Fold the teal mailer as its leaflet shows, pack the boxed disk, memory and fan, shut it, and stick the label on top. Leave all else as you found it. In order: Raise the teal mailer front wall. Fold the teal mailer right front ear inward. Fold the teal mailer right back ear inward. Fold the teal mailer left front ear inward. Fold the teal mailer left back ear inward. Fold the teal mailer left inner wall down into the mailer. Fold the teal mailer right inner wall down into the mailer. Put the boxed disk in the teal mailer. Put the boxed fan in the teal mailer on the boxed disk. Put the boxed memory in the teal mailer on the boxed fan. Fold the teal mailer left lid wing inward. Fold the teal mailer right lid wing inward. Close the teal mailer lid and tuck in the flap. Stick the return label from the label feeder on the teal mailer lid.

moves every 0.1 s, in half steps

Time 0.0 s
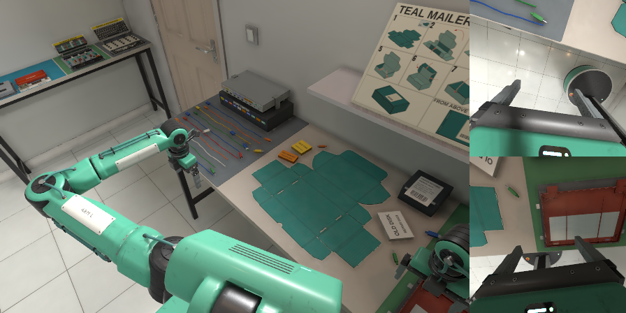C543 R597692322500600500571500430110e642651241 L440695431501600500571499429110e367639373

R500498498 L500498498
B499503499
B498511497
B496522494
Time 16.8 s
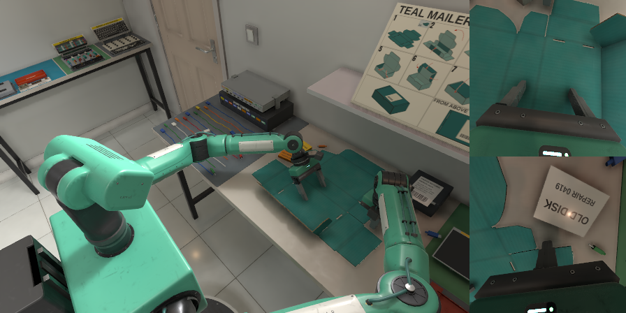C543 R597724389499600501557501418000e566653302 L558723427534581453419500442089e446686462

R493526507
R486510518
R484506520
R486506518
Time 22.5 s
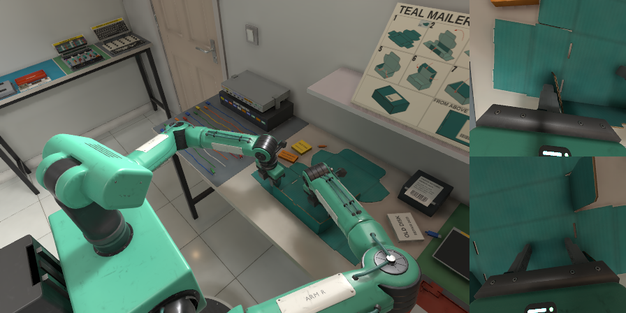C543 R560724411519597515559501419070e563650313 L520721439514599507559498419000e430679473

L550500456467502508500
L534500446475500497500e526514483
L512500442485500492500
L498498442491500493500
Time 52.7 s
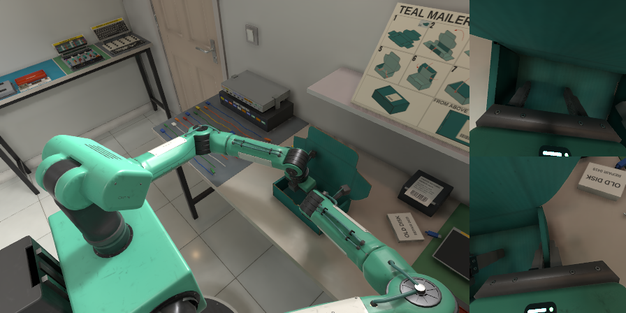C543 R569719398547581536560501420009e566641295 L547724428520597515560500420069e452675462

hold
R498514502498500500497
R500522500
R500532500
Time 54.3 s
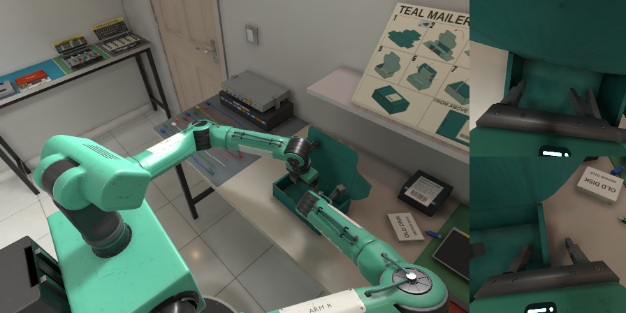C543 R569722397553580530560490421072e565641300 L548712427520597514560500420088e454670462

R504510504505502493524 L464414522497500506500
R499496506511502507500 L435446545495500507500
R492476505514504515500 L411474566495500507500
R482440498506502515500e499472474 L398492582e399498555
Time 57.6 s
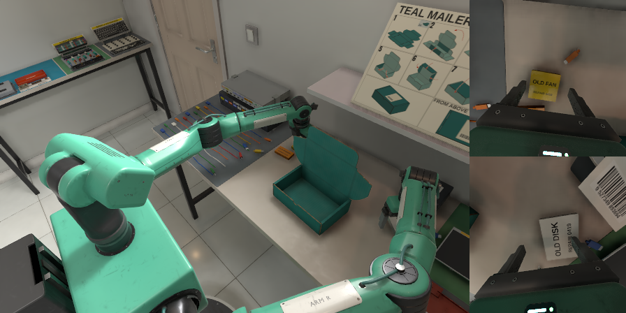C543 R615719387500600500600500503096e564649308 L558718491514598510556500417088e460665458

R520498502500502500493 L488508501500500500489
R541500504 L483518506
R535510504500502500500 L485528508
R516520502 L494526501
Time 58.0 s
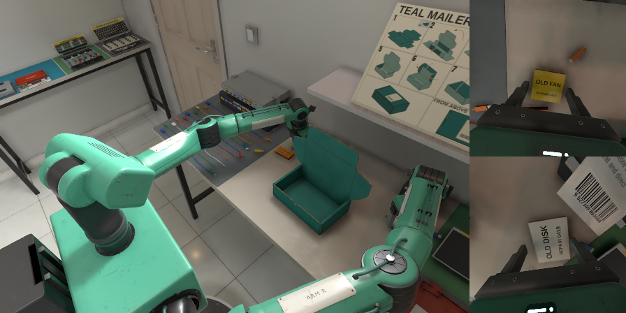C543 R621720387499600500600501502089e562652315 L556721492514598510556500417077e458667459

R506524497 L498514496
R500522496
R498512496
R496504498 L496498498
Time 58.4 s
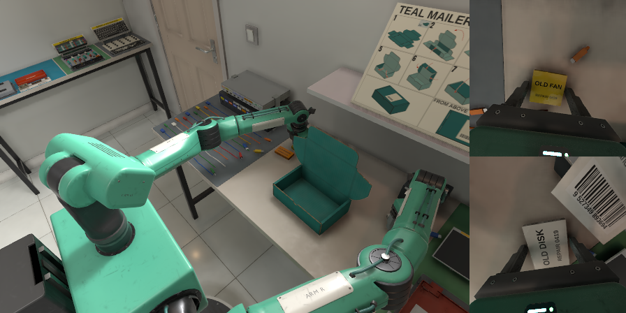C543 R622724387500600500600500501089e562655316 L556723492514598510556500417077e458668459

hold
hold
R496498498500500500497 L496498498500500500497
R496498498500500500497 L496498498500500500497
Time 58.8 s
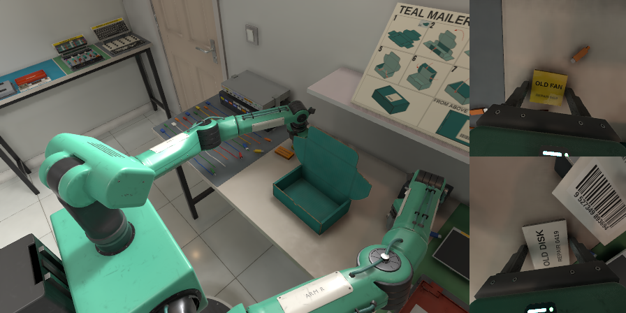C543 R622725387500600500600500501089e562655317 L556724492514598510556500417077e458668459

R498498498500500500497 L498498498500500500497
R498496496
R496496496500500500497 L498496496500500500497
hold
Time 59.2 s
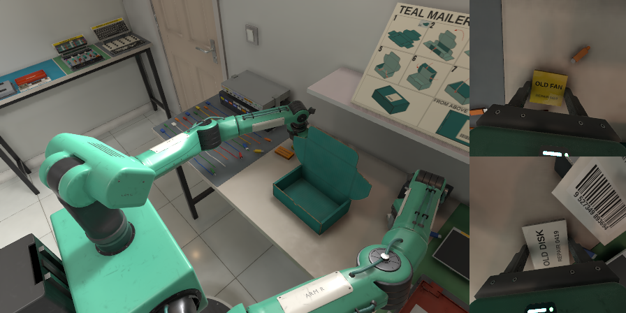C543 R622725387500600500600500501080e562655316 L556724492514599510556500417069e458668459

R496498498500500498497 L496498498500500500497
R498498498
R498498498500500500497 L498498498500500500497
hold
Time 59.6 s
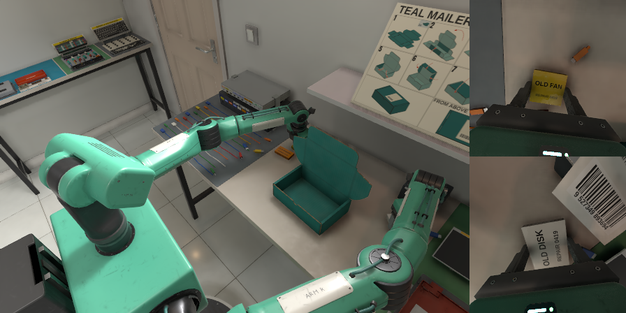C543 R622724387500600500600500501077e562655316 L556724492514599510556500417065e458668459

R496498498500500500497 L498498498500500500497
R496498498500500500497 L496498498500500500497
R496498498500500500497 L496498498500500500497
R496498498500500500497 L496498498500500498497
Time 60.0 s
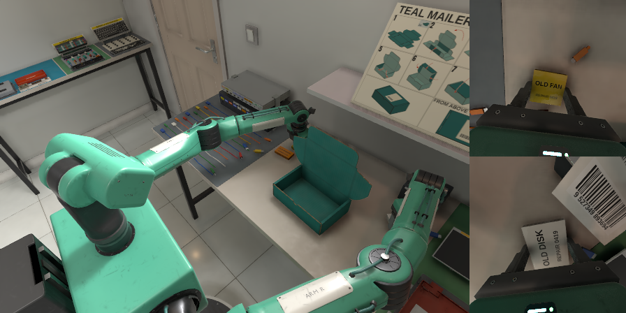C543 R622725387500600500600500501077e562655317 L556724492514599510556500417064e458668459

R496498498500500500497 L498498498500500498497
R496498498500500500497 L498498498500500500497
R498498498500500500497 L498498498500500500497
R498498496500500500497 L498498498500500500497
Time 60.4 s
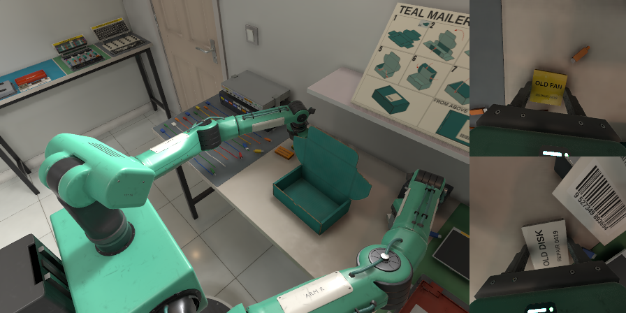C543 R622725388500600500600500501077e562655317 L556724492514599509556500417064e458668459

R496494496 L496498498500500500497
R494474499500502500500 L496498496500500500497
R490454497500506500500 L496498496500500500497
R465450478500522500497e515462454 L496498498500500500497e511498491
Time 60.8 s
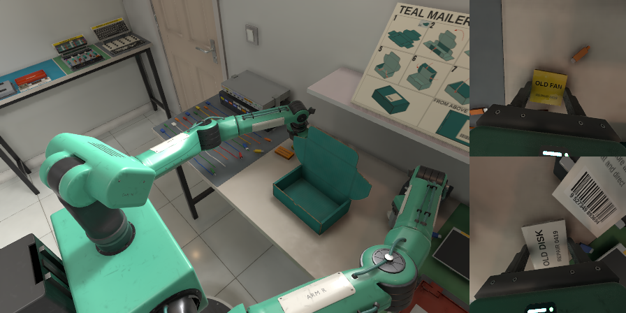C543 R621719387500600500600500498077e562653315 L556724492514599509556500417064e458668459

R441460456500538500497e523454413
R421464438500546500497e522456391
R408458432500548500497e516460390
R398452431500548500497e509462394
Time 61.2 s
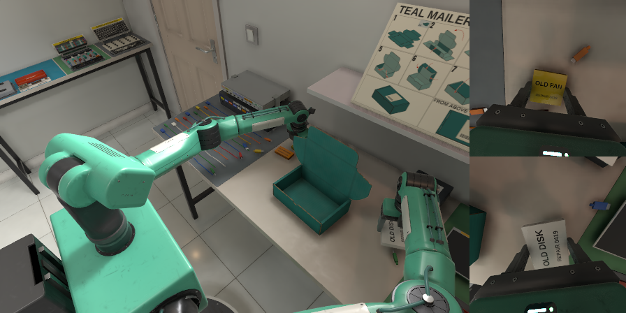C543 R604711375501600500594499466077e567643293 L556724492514599509556500417064e458668459

R394448435500548500497e499460403 L498498498500500500497
R391454464500548502497e495466440 L498498498500500500497
R388462508500550502497e495472490 L498498498500500498497
R393470554500548502497e497476543 L498498500500500498497
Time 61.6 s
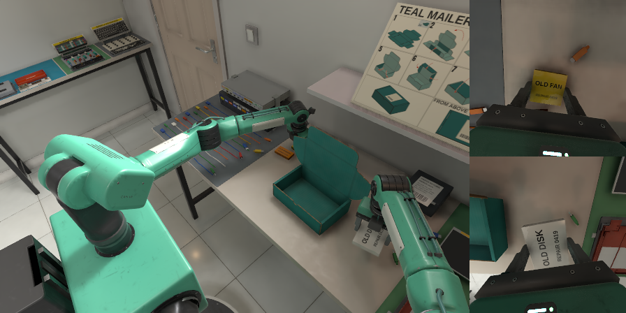C543 R582703371501600500577500436077e566635278 L556724492514598509556500417064e458668459

R403478585500544500497e495478579 L496498500500500500497
R412486600500534500497e493488597
R419492605500524500497e488496610
R425494609500514500497e480496615
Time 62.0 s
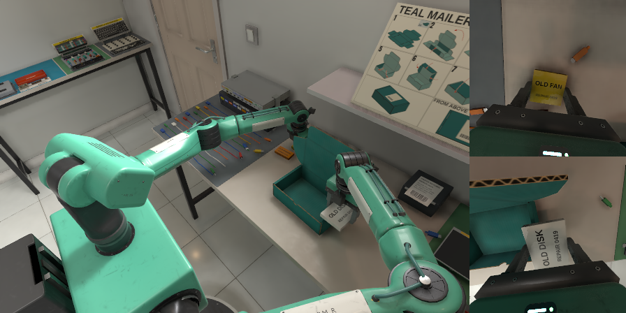C543 R565701391501600500560500420077e565631296 L556724492514599509556500417064e458668459

R430496612500506500497e473502622 L496498498500500500497
R434500612500500500497e468512616 L496498498500500500497
R438508609502498500497e463518617
R451532586502500500497e468528590
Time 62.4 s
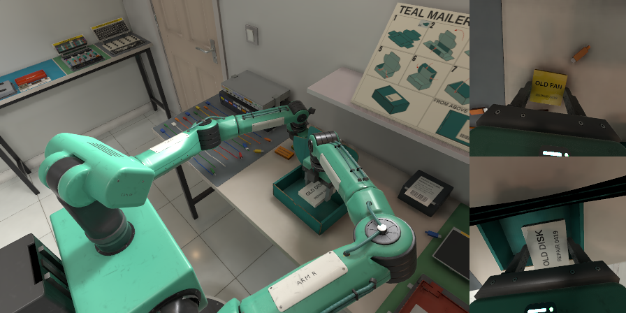C543 R552702415500600500560500420077e558632320 L556724492514599509556500417064e458668459

R473564545502500500497e482542556
R491586511e497552525
R500588498e500550516
R500572496
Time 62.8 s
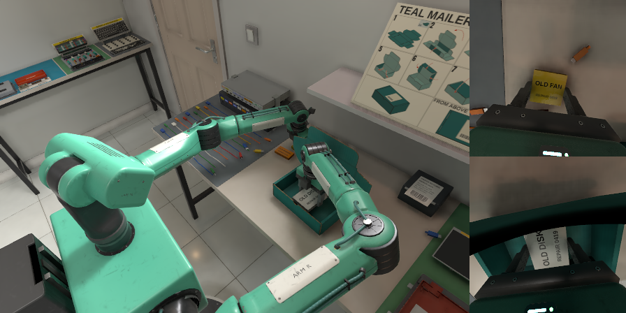C543 R550719419500600500560500420077e556640328 L556724492514599509556500417064e458668459

R500550496
R498526498
R500508498
hold
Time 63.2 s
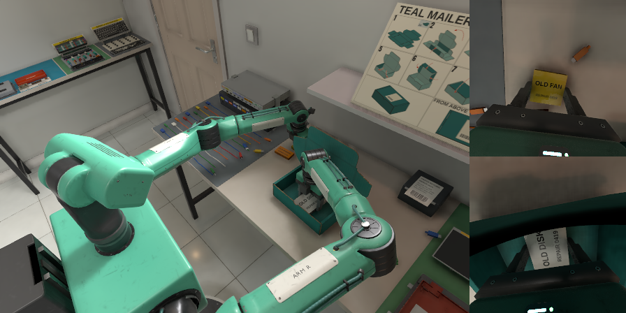C543 R550724419500600500560500420077e556644328 L556724492514599509556500417064e458668459

L500498498502500500497
hold
hold
L498498498
hold
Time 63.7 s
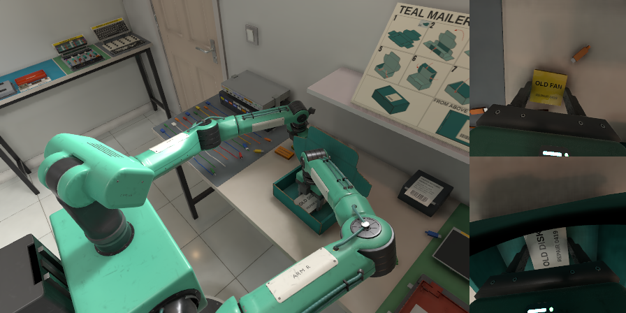C543 R550724419500600500560500420077e556644328 L556724492514599510556501417064e458668459

L498498498500500498497
L498498498500500500497
L498498498500500500497
hold
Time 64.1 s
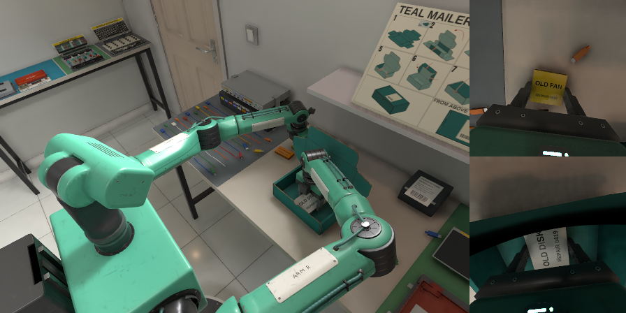C543 R550724419500600500560500420077e556644328 L556724492514598510556500417064e458668459

R498504498500500500510
hold
hold
L498498498500500500497
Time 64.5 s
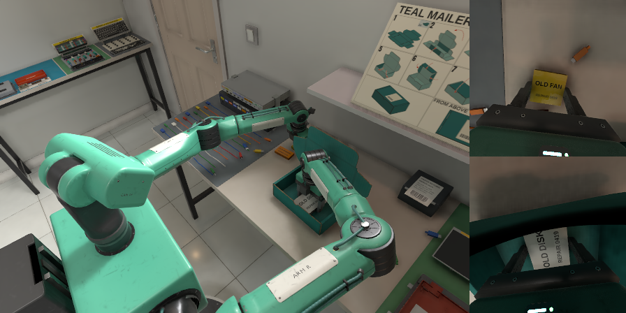C543 R549725419500600500560500420087e556645328 L556724492514599510556500417064e458668459

L498498498500500500497
hold
R500492498
R500462498
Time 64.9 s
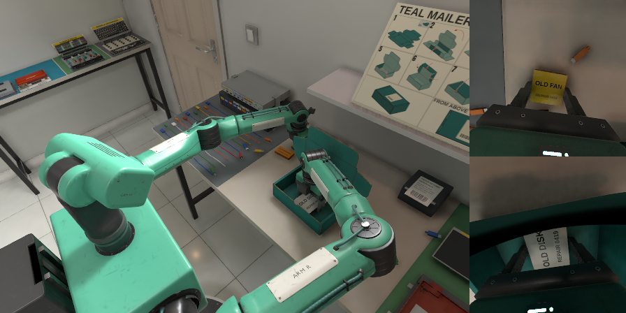C543 R550724419500600500560500420087e556644328 L556724492514599509556500417064e458668459

R500428498
R500408498e497456494
R501410494e497456492 L498494496
R513424472e505460475 L496474496
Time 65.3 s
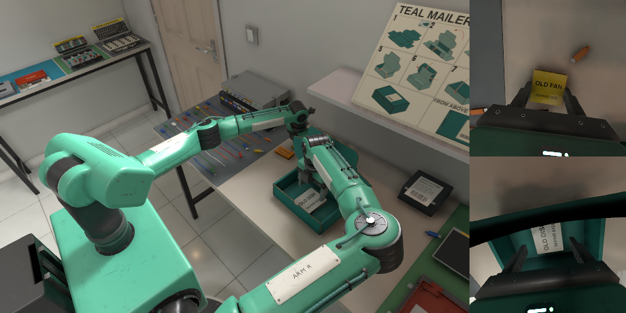C543 R550706418500600500560500420087e556636326 L556723492514599509556500417064e458668459

R527442449500496500500 L487454495
R545460431510474497500 L454456485
R554474428519452492500 L417472475500498500500
R560478423525436489500 L395478461e391508566
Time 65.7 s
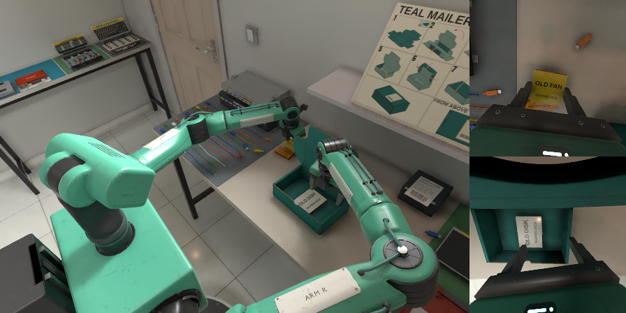C543 R560699404503599510577504436087e562632309 L545716489514598511556501417064e447667467

R562476419529428489500e529514364 L395468443498498500500
R567476416529424489500e521522361 L399460427498498500500
R569476416531424487500e511532366 L402454418498498500500
R567478432529424491500 L412454413498498502500
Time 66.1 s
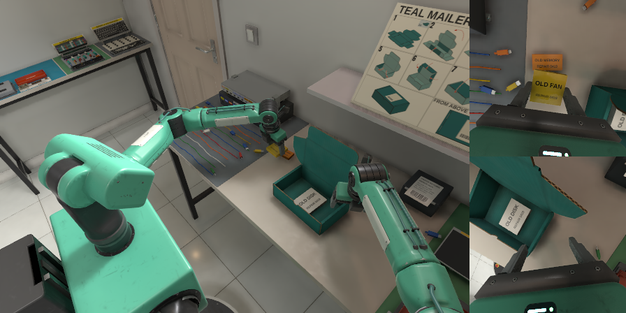C543 R572694390502595530598505479087e566635280 L527709477515598511557500418064e425666478

R567482454528422495500 L425456406498498502500
R569484488524420499500 L464462395498496500500
R570488516523420504500 L510470386
R553492542519428506500e507534580 L548480384e586494473
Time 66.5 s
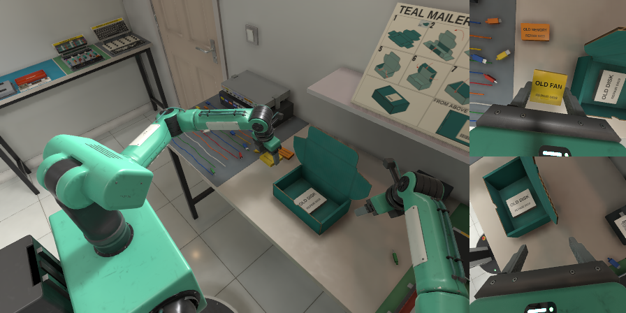C543 R587690385482589543594502535087e567646273 L518701456515598511559500419064e423665479

R528494557515444506500 L568486390498498502500e603492463
R497494561508464503500 L577490397e606496454
R472494557 L582494400500500498497e607498446
R468494542 L586496404e604500438
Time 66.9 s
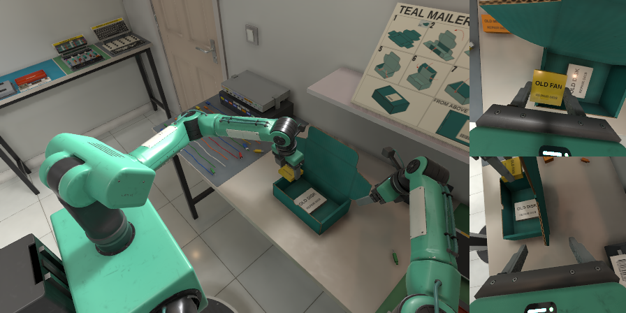C543 R588690399467585541580502560087e567648289 L536699432514599511560500420064e444664470

R482496518 L588498406e603496430
L576518421
L554550442
L527574469
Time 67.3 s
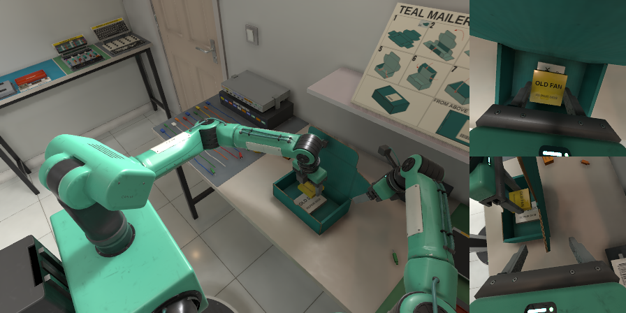C543 R587690399467585542580502560087e567648291 L550704418513599511559501420064e461665457

L507580491
L498568500
L496548500
L496526500
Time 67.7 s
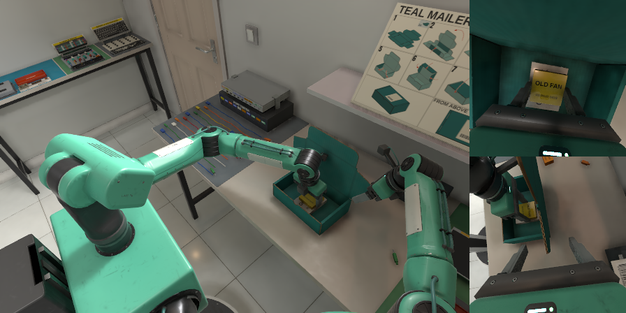C543 R587690400467585542580502559087e567648291 L551719417514598511560500420065e461673455

hold
hold
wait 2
L496502500500500500536
hold
